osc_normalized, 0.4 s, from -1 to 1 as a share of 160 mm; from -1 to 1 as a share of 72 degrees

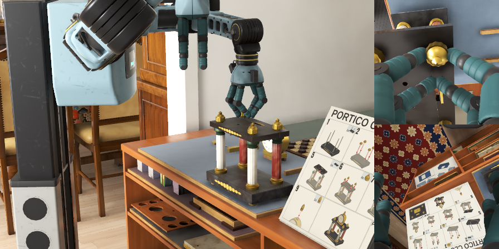R 269 -232 424, 0 0 -100, 0 100 0, 112, tips 19 -66 131, 19 66 131, -19 66 131, -19 -66 131. L 408 184 210, 0 0 -100, 92 40 0, 17, tips 19 17 130, 19 -17 131, -19 -6 127, -19 6 127. Base. Camera 276 -1463 603, -2 97 -25, 100 1 -2

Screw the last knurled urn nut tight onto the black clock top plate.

[-0.001, -0.002, 0.000, 0.000, 0.000, 0.000, -1.00, 0.000, 0.000, 0.000, 0.000, 0.000, 0.000, 0.000, 0.000, 0.000, 0.000, 0.000, 0.000, -0.088, 0.013, -0.002, 0.000, 0.000, -0.625, 0.96, 0.000, 0.000, 0.000, 0.000, 0.000, 0.000, 0.000, 0.000, 0.000, 0.000, 0.000, 0.000, 0.000, 0.000, 0.000]
